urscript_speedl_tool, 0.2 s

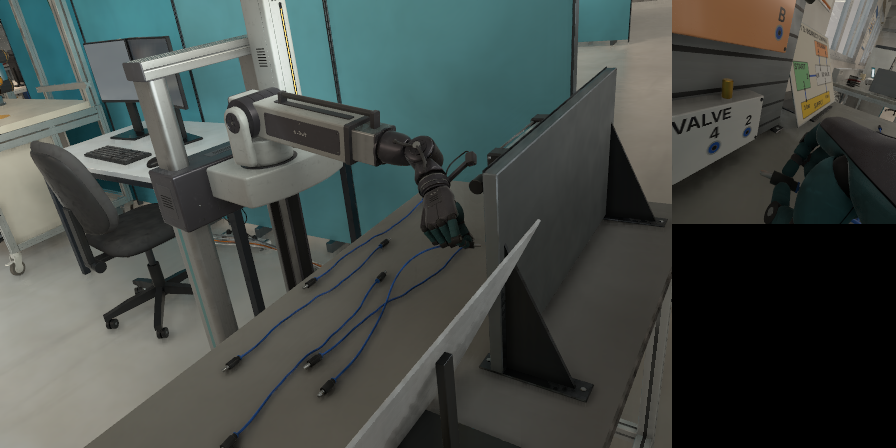R 179 519 928, 37 86 -35, -36 -21 -91, 0, tips 19 36 104, 19 58 104, 7 33 70, -8 28 65, -17 31 57. Base. Camera 592, -6 42 91, 99 15 0

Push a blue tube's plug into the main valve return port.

speedl(in_tool([-0.001, 0.131, 0.051, -0.40, -0.15, 0.53]), a=5)
rq_move(255)
set_thumb([0.000, 0.000, 0.000])
set_index([0.000, 0.000, 0.000])
set_middle([0.000, 0.000, 0.000])
set_ring([0.000, 0.000, 0.000])
set_little([0.000, 0.000, 0.000])
set_base([0.000, 0.000, 0.00])
